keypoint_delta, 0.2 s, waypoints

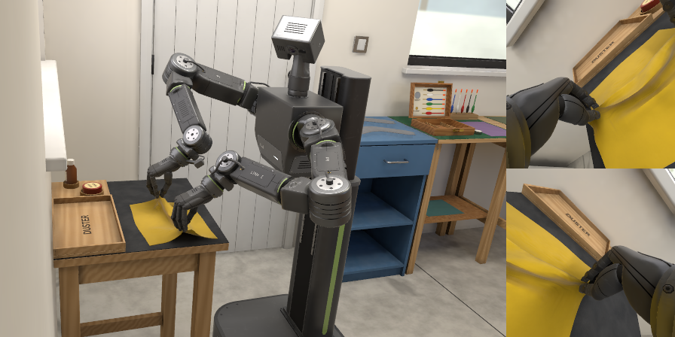R -229 601 1370, -13 99 -5, -92 -14 -36, 0, tips 13 24 105, 18 36 103, 3 36 105, -11 38 102, -23 40 92. L -130 605 1197, -14 99 -6, 92 15 36, 0, tips 14 -33 105, 19 -46 106, 2 -44 106, -11 -38 102, -23 -40 92. Base. Camera 642, 3 34 94, 100 -9 0

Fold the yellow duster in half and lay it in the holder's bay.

R500500500t501521493i499493496m501497498r500501500l500500500 L499498500501499500501499500t501479491i498511496m501507497r500500500l500500500 B500500500
